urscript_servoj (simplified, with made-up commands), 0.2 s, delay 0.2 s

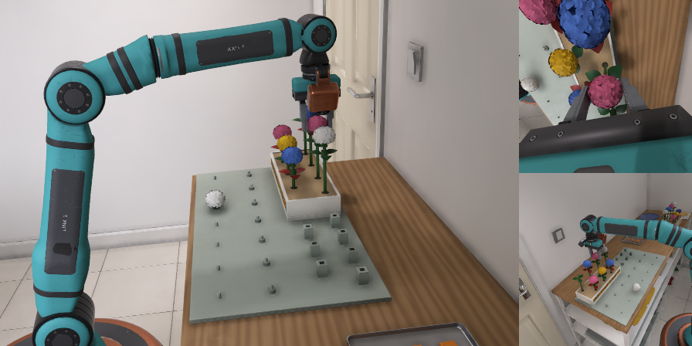R joints -13 9 78 0 92 99, 731 155 203, 0 0 -100, 100 7 0, 52. Camera 572 -1054 595, 1 92 -39, 100 -3 -7
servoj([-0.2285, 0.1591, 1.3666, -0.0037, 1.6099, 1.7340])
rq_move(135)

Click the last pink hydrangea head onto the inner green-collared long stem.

servoj([-0.2275, 0.1619, 1.3560, -0.0040, 1.6195, 1.7330])
rq_move(150)
